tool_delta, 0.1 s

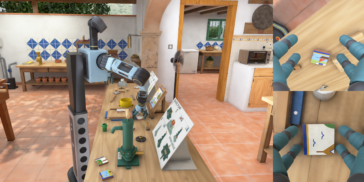R 33 683 1557, -9 93 36, 97 0 24, 64, tips 19 -40 131, 19 40 131, -19 40 131, -19 -40 131. L -313 595 2298, 0 100 -1, 52 1 86, 66, tips 19 41 131, 19 -41 131, -19 -41 131, -19 41 131. Base. Camera 706, 0 29 96, 100 -1 0

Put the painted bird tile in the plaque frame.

R500501500501501499490t500505500i500495500m500495500r500505500 L500500500500500500501t500500500i500500500m500500500r500500500 B500500500
